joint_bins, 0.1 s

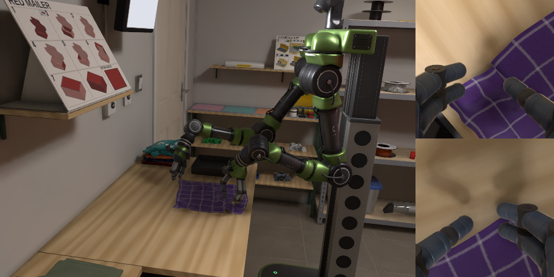R joints -23 29 73 27 -70 120, 654 54 37, 20 -5 -98, -22 -97 1, 23, tips 0 -20 144, 12 20 146, -12 21 146. L joints 22 -23 138 30 -82 119, 374 295 66, 17 16 -97, 78 -62 4, 37, tips 0 28 146, 12 -27 147, -12 -27 147. Torso joints 572. Base. Camera 238 1663 678, 16 -95 -27, -98 -18 4

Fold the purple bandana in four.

128 128 131 132 119 125 55 128 127 129 128 129 128 128 128 128 128 128 128 128 128 128 76 128 128 128 128 128 128 128 128 128 128 128 128 128
